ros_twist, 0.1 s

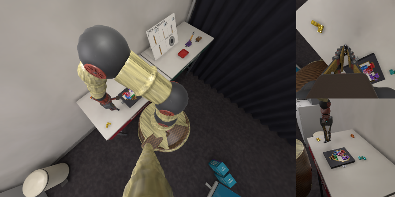R 388 202 78, 0 0 -100, 90 -43 0, 11. Camera 16 156 892, 27 -26 -93, -69 -73 0

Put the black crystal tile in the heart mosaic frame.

twist: {linear: {x: 0.015, y: -0.151, z: -0.009}, angular: {x: 0.02, y: -0.01, z: -1.35}}
gripper: {position: 0.000}
